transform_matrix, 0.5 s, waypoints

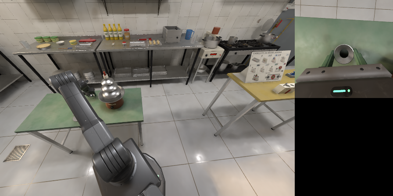R 833 -42 751, 33 -14 -93, -39 -92 0, 56. Base. Camera -103 -49 1484, 54 -42 -72, -61 -79 0
matrix: 0.859 -0.392 0.330 0.833 -0.368 -0.920 -0.136 -0.042 0.357 -0.004 -0.934 0.751; gripper: 0.056
base: 0.000 0.000 0.000

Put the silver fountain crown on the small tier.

matrix: 0.858 -0.392 0.331 0.817 -0.368 -0.920 -0.136 -0.048 0.358 -0.005 -0.934 0.789; gripper: 0.045
